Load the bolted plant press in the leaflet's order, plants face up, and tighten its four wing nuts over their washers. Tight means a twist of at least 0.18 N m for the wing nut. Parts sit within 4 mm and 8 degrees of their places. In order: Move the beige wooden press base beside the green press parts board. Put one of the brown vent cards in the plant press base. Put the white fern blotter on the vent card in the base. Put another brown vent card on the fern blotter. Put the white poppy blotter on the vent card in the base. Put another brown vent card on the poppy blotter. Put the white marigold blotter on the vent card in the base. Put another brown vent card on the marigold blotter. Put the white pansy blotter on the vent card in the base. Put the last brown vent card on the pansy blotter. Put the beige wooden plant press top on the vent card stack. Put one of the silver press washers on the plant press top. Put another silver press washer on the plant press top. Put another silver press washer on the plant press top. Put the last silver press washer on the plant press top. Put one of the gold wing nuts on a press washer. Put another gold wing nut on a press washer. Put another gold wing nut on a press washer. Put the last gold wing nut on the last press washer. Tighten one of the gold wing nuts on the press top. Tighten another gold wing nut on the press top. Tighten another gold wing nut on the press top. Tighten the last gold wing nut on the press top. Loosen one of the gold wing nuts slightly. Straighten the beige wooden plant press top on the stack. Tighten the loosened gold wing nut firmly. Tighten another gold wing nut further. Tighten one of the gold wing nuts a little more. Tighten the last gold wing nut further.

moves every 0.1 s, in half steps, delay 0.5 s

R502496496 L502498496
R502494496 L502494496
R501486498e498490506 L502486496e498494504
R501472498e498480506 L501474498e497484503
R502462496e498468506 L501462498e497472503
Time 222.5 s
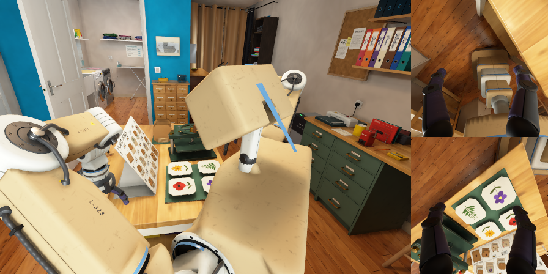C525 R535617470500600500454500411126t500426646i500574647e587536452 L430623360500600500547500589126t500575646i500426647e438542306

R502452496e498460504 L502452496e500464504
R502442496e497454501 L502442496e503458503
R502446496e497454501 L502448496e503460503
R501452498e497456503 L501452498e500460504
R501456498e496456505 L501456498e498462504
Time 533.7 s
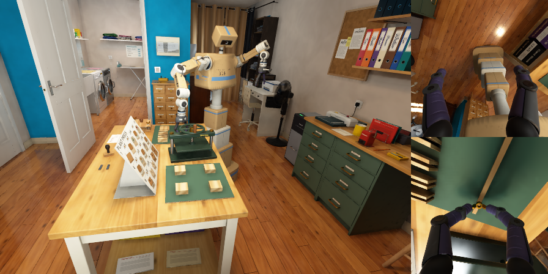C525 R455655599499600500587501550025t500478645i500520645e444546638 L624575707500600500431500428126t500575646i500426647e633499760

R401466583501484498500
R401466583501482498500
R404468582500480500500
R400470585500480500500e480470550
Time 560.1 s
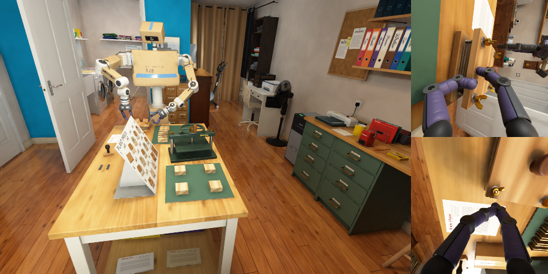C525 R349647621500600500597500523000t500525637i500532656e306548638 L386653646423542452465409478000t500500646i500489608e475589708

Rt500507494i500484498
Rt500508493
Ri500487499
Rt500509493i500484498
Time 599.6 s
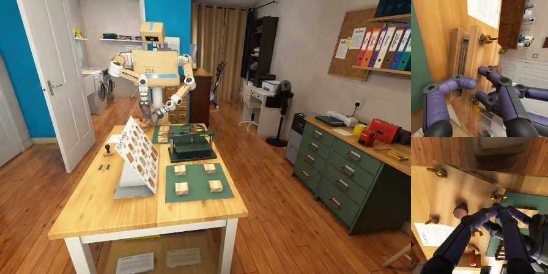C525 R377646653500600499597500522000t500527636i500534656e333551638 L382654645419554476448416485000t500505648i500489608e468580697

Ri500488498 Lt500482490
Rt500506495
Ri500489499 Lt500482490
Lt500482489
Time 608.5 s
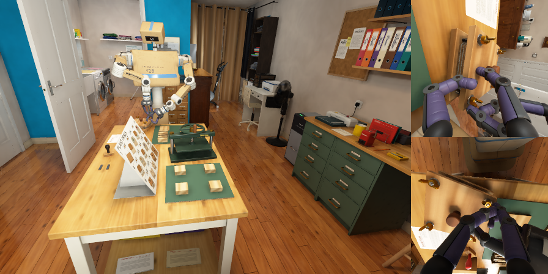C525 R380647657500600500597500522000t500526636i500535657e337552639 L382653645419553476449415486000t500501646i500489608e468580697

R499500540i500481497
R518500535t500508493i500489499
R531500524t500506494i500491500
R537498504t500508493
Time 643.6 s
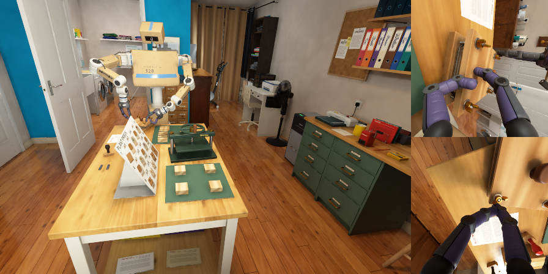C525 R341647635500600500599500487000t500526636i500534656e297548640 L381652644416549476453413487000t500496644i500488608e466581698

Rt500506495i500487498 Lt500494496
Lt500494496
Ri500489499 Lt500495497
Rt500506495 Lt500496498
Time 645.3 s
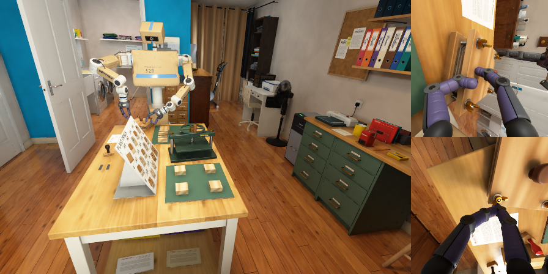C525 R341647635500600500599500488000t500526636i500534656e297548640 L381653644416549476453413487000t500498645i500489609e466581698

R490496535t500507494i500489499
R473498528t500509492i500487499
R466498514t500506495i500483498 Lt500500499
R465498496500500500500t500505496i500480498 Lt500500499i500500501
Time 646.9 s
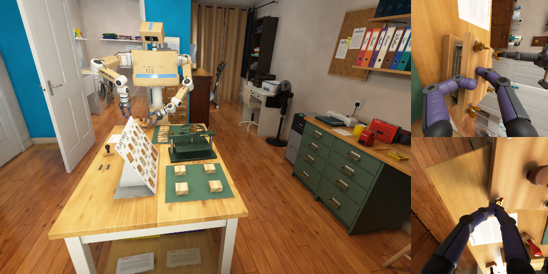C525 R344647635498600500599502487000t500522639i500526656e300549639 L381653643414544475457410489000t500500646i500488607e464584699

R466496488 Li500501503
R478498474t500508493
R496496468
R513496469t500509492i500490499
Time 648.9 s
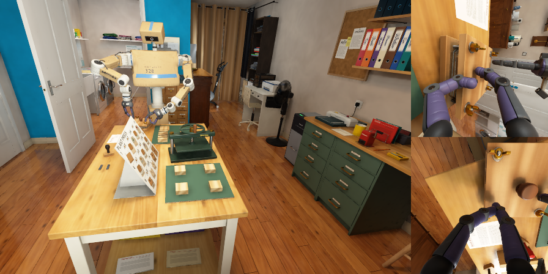C525 R346646641500600500599500488000t500525637i500534657e300549640 L380650643413544475458410489000t500499646i500489610e465583699

R553494519 L542492493
R530498512i500488498 L522496498
R508498506t500506495i500489499
Rt500507494
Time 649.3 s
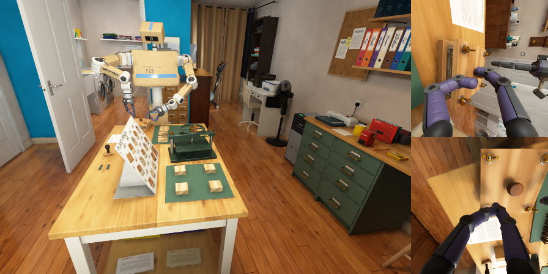C525 R351640643500600500599500488000t500525637i500533657e305545638 L386644642413544475458410489000t500500646i500489609e474578698

hold
Rt500506494
hold
L502496505
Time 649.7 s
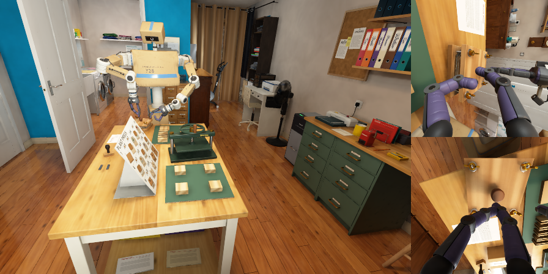C525 R358639645500600500599500488000t500526637i500533656e311545637 L392643641413543475458410489000t500500646i500489608e477577698

Rt500506495 L502494505
hold
Ri500489499
Rt500507494
Rt500501498
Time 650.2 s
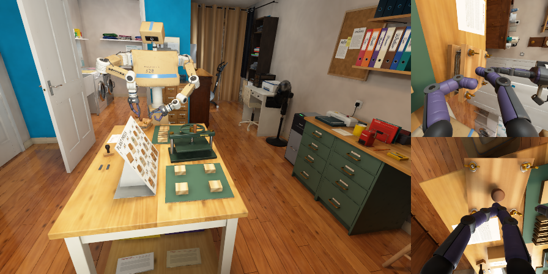C525 R358639645500600500599500488000t500526636i500534656e311546637 L391643641413543475458410489000t500500646i500489608e477577698

Rt500494503i500497500
Rt500466516i500516500
Rt500434519i500537494
Rt500411504i500543489
Rt500436494i500530490
Rt500467491i500515494
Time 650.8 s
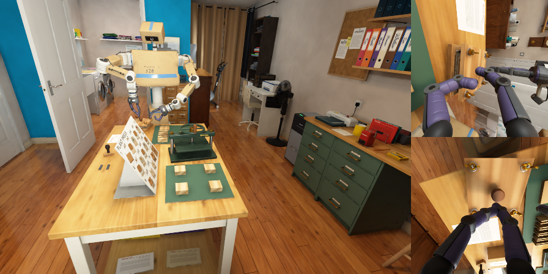C525 R358639645500600500599500488000t500526637i500533656e311546637 L392643641413543475458410489000t500500646i500489608e477577698

Rt500487495i500504498
hold
Rt500502499i500494500
R503498503t500513500i500487500
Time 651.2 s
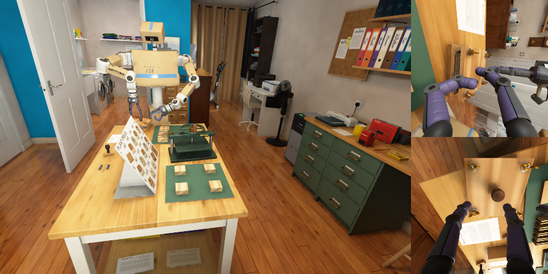C525 R358639645500600500599500488108t500444654i500569650e311546637 L392643641413543475458410489000t500500646i500489608e477577698

R507498505500498500500i500488500
R508498506t500509499i500490499
R511498505500496500500t500506499i500490499
R513500505t500506500i500489500
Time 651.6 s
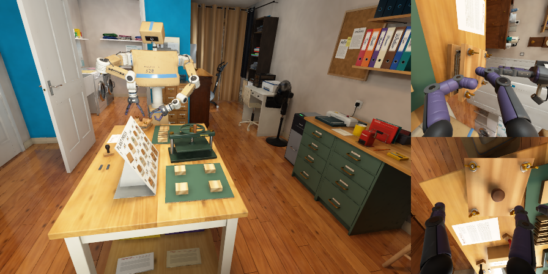C525 R358639645500600500599500488126t500423646i500576646e311546637 L392643641413543475458410489000t500500646i500489608e477577698

R513500505500496500500t500506500i500488500
R513500505t500507500i500487500
R513500505500496500500t500507500i500488500
R512500507498496499500t500508500i500488500
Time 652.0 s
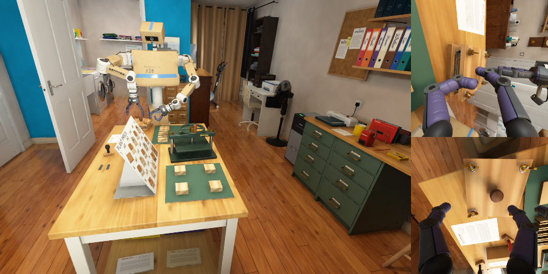C525 R359640645500600501599500489106t500438646i500561647e313546637 L392643641413543475458410489000t500500646i500489608e477577698

R512498507498496499500t500508500i500488500
R512498507500496500500t500508500i500488500
R513500505t500508500i500488500
R513500505500498500500t500508500i500488500
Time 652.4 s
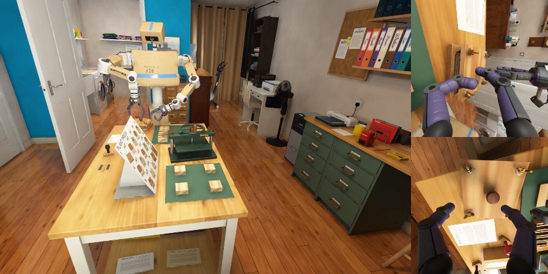C525 R361640645500600501600500491086t500445646i500548646e315546637 L392643641413543475458410489000t500500646i500489608e477577698

R513500505498496499500t500511500i500488500
R513500505t500512500i500495500
R512500507500496500500t500512500i500495500
R510500506t500512500
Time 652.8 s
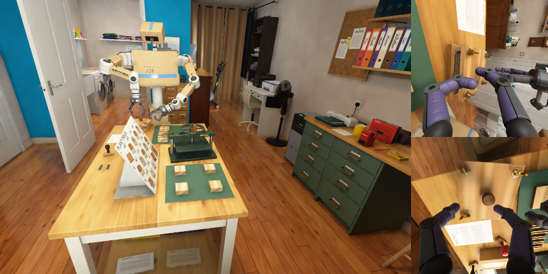C525 R364640646500600501600500495059t500456646i500532647e318547636 L392643641413543475458410489000t500500646i500489608e477577698

R511500505500498500500t500502499i500496499
R507502503500498500500t500510497i500483494
R503506503t500503499i500497499
R501510503t500511497i500489496
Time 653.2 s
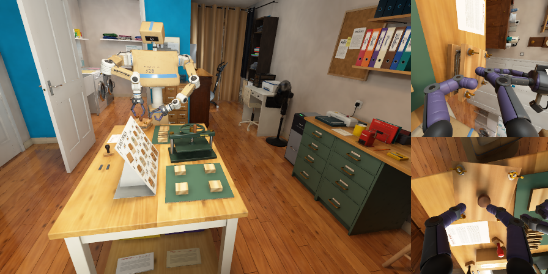C525 R366641647500600500600500497036t500468646i500521647e320547636 L392643641413543475458410489000t500500646i500489608e477577698

R501510503t500498501i500506502
R499510502t500504499i500496498
R498510504t500497502i500509503
R499510502
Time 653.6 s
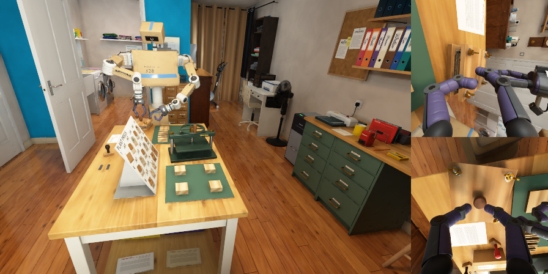C525 R368642647500600500600500498019t500478645i500514645e322548637 L392643641413543475458410489000t500500646i500489608e477577698

R499510502i500509504
R499514502t500499501i500511505
R498516504i500513506
R497516503i500515507
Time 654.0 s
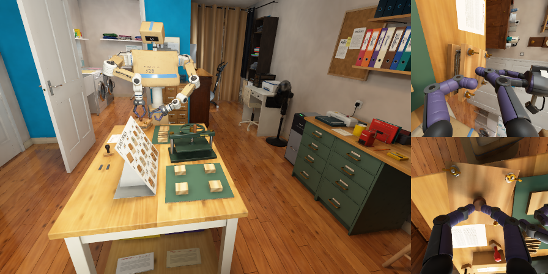C525 R368644647500600501600500499010t500483644i500510644e323550637 L392643641413543475458410489000t500500646i500489608e477577698

R497516503i500517508 L499498502
Rt500500501i500519509
Ri500521509
Ri500523509
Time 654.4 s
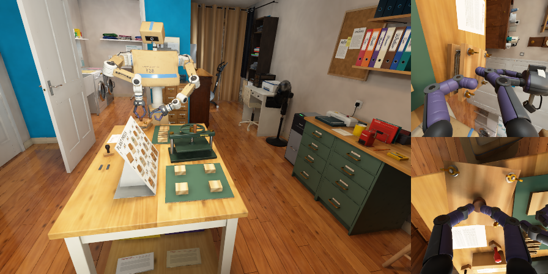C525 R369645647500600500600500499010t500482646i500509642e323551637 L392643641413543475458410490000t500500646i500489608e477577698

Ri500525509
Rt500502499i500526509
R496518505i500528510
Ri500529510
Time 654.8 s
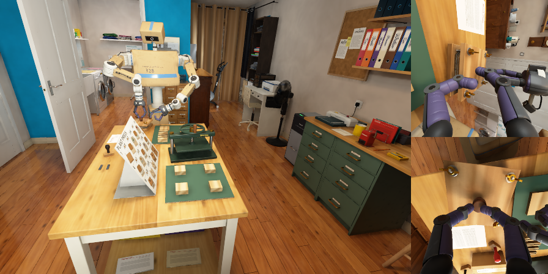C525 R369645647501600500600499499011t500481646i500509642e323551637 L392643641413543475458410490000t500500646i500489608e477577698

Ri500529509
Ri500529509
Ri500529508
hold
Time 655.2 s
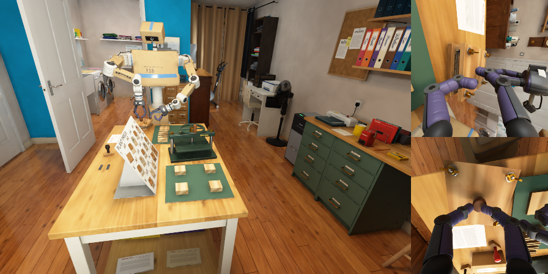C525 R369645647501600500600499499013t500481647i500510642e323551637 L392643641413543475458410489000t500500646i500489608e477577698

Ri500530508
hold
Ri500531508
hold
hold
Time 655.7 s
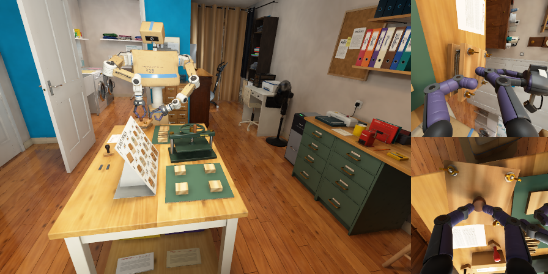C525 R369645647501600500600499499015t500482646i500513644e322550637 L392643641413543475458410489000t500500646i500489608e477577698

R496512505i500532508
R496502505t500495500i500539506
R499488502t500485500i500523499
R501470503t500485500i500495496e508476497
R500476504t500492500i500485496
Ri500486497
Rt500501500
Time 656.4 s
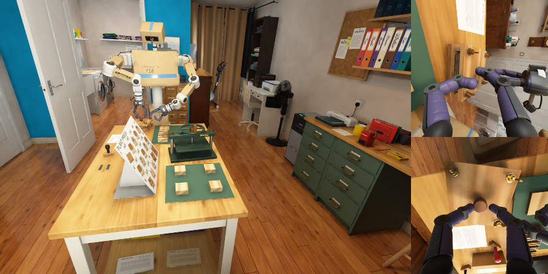C525 R368646647501600501600500499044t500481646i500541652e322551637 L392643641413543476458410489000t500500646i500489608e477577698

hold
hold
R501500503
R501508503
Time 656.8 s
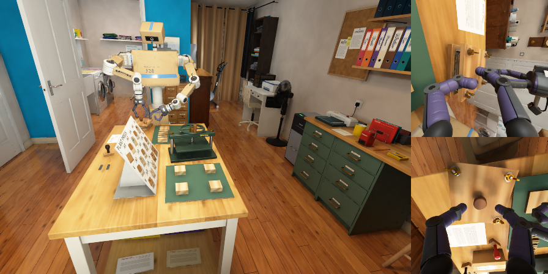C525 R368642648500600500600500499050t500468646i500534647e323548637 L392643641413543475458410489000t500500646i500489608e477577698

R501518503
R499524502
R498526504t500506500i500494500
R500518504t500512500i500488500
R501510503t500512500i500488500
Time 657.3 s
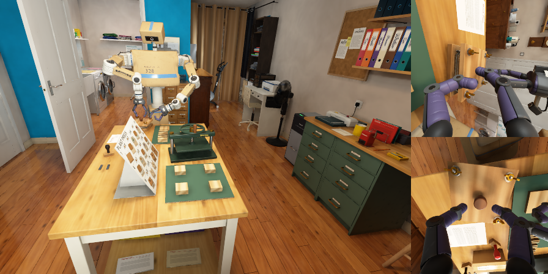C525 R368642647500600500600500499047t500468646i500531646e323548637 L392643641413543475458410489000t500500646i500489608e477577698

Rt500503499i500496499
Rt500510496i500485495
Rt500519492i500472488
Rt500526488i500463481
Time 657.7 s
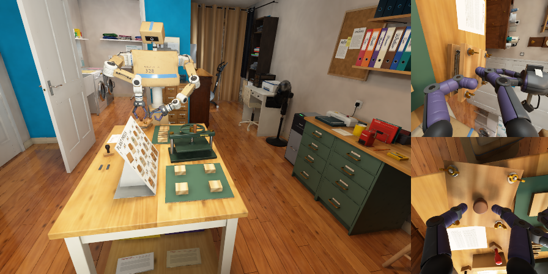C525 R368648647500600501600500499040t500472646i500528646e324552637 L392643641413543475458410489000t500500646i500489608e477577698

Ri500463480
Rt500526488i500462480
Rt500525488
hold
hold
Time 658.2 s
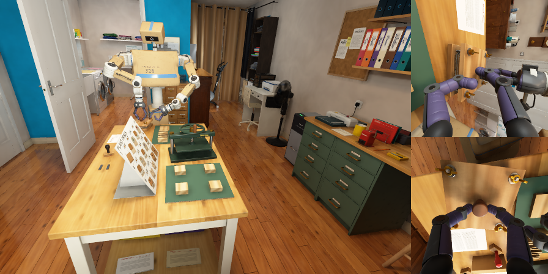C525 R369649647500600501600500499023t500481645i500520646e324552637 L392643641413543475458410489000t500500646i500489608e477577698

hold
Ri500463481
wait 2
R500498500500496500500
R499498497500494500500
R500496496498490499500
R499496493498486499500
R499496491500484500500
R500496489500484500500
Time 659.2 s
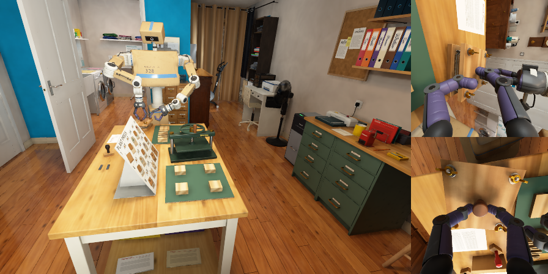C525 R368649647500600501600500499022t500482645i500520646e324552637 L392643641413543475458410489000t500500646i500489608e477577698

R500496489498486499500t500524489i500464481
R499496491498484499500
R501496492500484500500
R501496492500484500500
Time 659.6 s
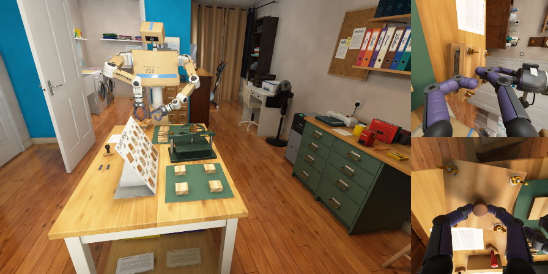C525 R368649646500600501600500508022t500481645i500520646e323552637 L392643641413543475458410489000t500500646i500489608e477577698

R500496494498488499500
R502496496498492499500t500518492i500472487
Rt500506498i500490497
R503496499500496500500t500499500i500501500
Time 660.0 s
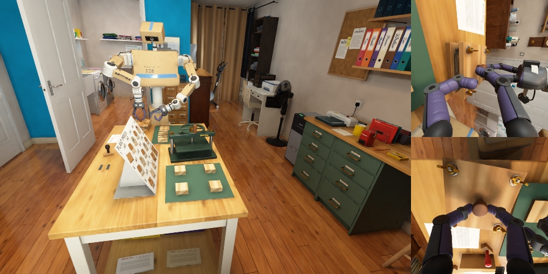C525 R368649644500600501598500518022t500481645i500520646e323551637 L391643641413543475458410489000t500500646i500489608e477577698

Rt500497500i500503500
Rt500496500i500505500
Rt500492500i500507500
hold
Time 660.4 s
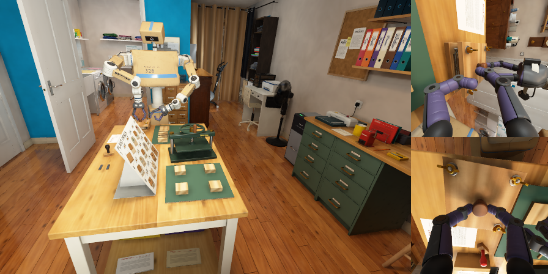C525 R368649643500600500597500524023t500481645i500520646e323551637 L391643641413543475458410489000t500500646i500489608e477577698

hold
hold
hold
Rt500500501
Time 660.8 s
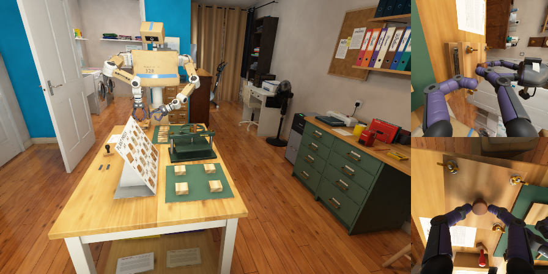C525 R368649643500600500597500525031t500477645i500524646e323551637 L392643641413543475458410489000t500500646i500489608e477577698

R499496502
R499490502 L498498506
R497476501 L490504513500496500500
R496466498500498500500 L481510520500492500500
R485468483500490500500 L475514524500490500500
R475476466500480500500 L472518525500490500500
R464486451499474502500 L475522520503492499500
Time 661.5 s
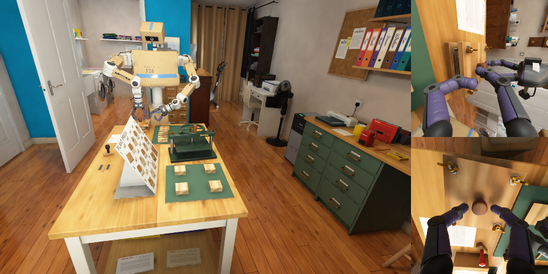C525 R368649643500600500597500525042t500471646i500529646e323551637 L392643641413543475458410489000t500500646i500489608e477577698

R462492445500472500500e472478499 L479524513500494500500
R463494448500472500500 L487526505500496500500
R465492453500474500500 L492528503
R478494469499482502500 L497524503
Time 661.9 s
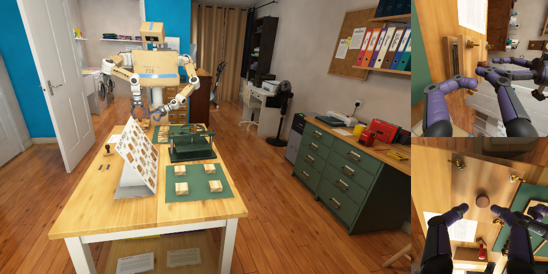C525 R365643639500600500595499532042t500471646i500529646e319546636 L387646645415544470459410487000t500500646i500489608e477581701

R491496485 L500522504
R499496497498496499500 L501516503
L503514503
R499498502500500500500 L501512503t500496499
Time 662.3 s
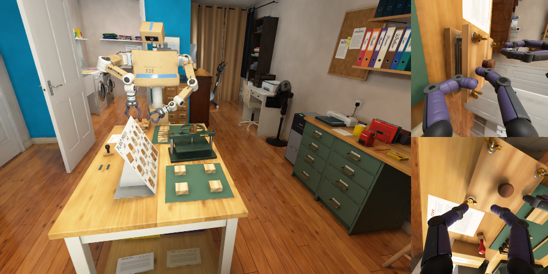C525 R358642628500600501587499550042t500471646i500529646e313542636 L384652646416544468459410485000t500500646i500489608e472585702

Lt500495499
hold
Lt500493498
Lt500492498
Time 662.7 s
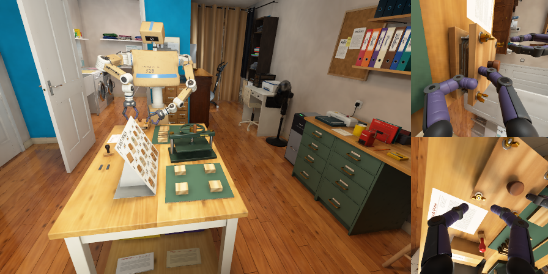C525 R356641626500600500585500553042t500471646i500529646e313542636 L384654646415543468460410485000t500505647i500489608e470586703

Lt500491497
Ri500499501 Lt500489497
R495504507498506499500 Lt500489497
R490512509498510499500 Lt500488496
R490522509500510500500 Lt500486495
R491526507500508500500t500507500i500493500 Lt500485494
R496524505500506500500t500503499i500495499 L499512502t500485494
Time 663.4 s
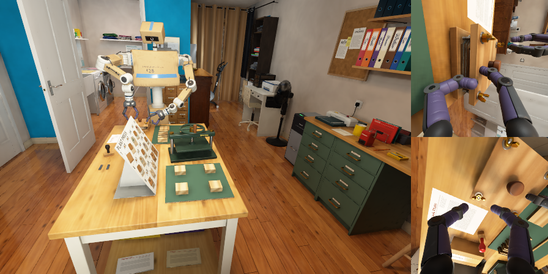C525 R356641626500600500585500553042t500471646i500529646e313542636 L384655646415543468460410485001t500507648i500489608e470586703

R497518501t500512496i500482494 Lt500485493
R499510502t500505500i500494500 Lt500484493
Rt500500501i500502501
Rt500507498i500486496 Lt500483492
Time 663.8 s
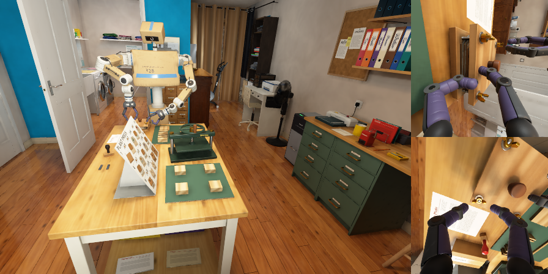C525 R355644627500600500587500549041t500471646i500528647e312544637 L384654646415542468460409486000t500505648i500489608e470586703

Rt500518492i500471487
Rt500525488i500462479 Lt500483491
Ri500463480
Rt500525489i500462480 Lt500482491
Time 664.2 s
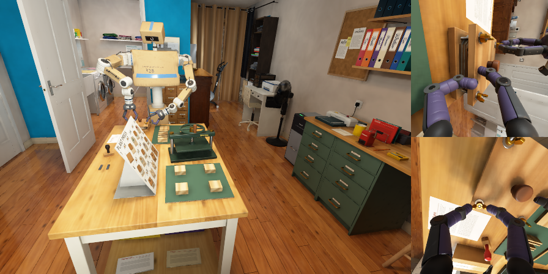C525 R355648628500600500589500546026t500478645i500521646e312547637 L383654646415542468460409486000t500503648i500489608e470586703

Lt500482490
hold
Lt500481490
Lt500481490
Lt500481489
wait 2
R499498502499458502500 Lt500481489
R499498502499416502500
R499498502500394500500e517478496 Lt500480488
R499498502500394500500
R499498502500392500500e507494499
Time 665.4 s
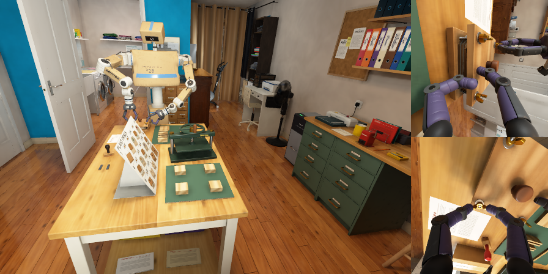C525 R355648628500600500589500546024t500480645i500520645e312547637 L383654646415542468461409486000t500501647i500489608e469586703

R499498502500392500500
R499498502500394500500e500504500 Lt500480488
R499498502500392500500
R499498502500392500500e497502501
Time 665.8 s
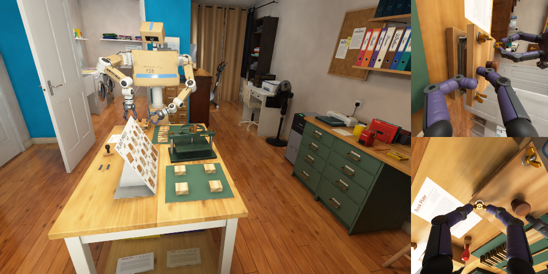C525 R355648628500600500550500586024t500480645i500520645e314543636 L383654646415542468461409486000t500501647i500489608e469586703

R499498502500392500500
R499498502500392500500e500506500
R499498502500392500500 Lt500479487
R499498502500392500500e500504500
